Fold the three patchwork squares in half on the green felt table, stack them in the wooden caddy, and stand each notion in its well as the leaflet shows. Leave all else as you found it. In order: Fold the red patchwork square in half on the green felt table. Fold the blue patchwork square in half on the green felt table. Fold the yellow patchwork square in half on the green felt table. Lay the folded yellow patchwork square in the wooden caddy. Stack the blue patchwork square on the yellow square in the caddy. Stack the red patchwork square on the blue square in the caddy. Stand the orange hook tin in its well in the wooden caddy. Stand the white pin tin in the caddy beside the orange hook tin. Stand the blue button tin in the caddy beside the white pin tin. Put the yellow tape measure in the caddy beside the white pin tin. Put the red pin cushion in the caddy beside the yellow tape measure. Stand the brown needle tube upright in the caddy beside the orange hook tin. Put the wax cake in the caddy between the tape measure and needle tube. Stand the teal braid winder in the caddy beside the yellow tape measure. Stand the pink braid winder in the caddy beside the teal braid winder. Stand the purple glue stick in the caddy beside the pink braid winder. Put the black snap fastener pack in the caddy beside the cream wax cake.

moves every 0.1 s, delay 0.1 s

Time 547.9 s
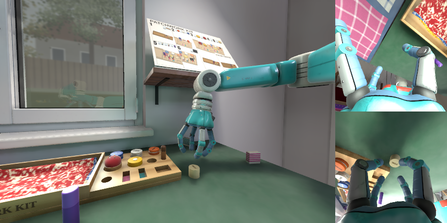C502 R522535332483598494500494400048t500469623i531500623m500531623r469500623e602474329 L398505263500600500485500599067t500540624i596500609m500460623r404500609e373468196 E464502

R499503498500513494500
R499503498501513494500
R499503498501512495500
R499503498501512495500
R499502498502512495500
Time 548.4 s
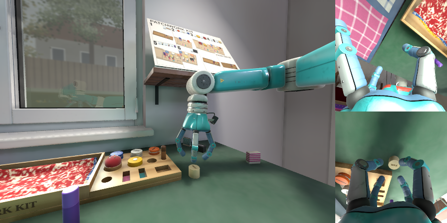C502 R521537332493600498475496403048t500469623i531500623m500531623r469500623e597477332 L398505263500600500485500599067t500540624i596500609m500460623r404500609e373468196 E464502

R499502498502511495500
R499502498501507497500
R499502499
R499502498500501500500
R500502498
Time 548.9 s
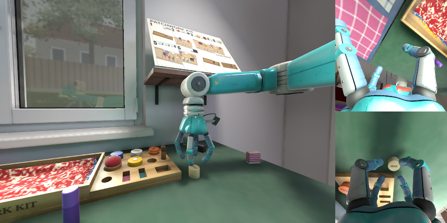C502 R521539331499600500460500408048t500469623i531500623m500531623r469500623e593479334 L398505263500600500485500599067t500540624i596500609m500460623r404500609e373468196 E464502

R500501499
hold
hold
hold
R502500498
R502502497
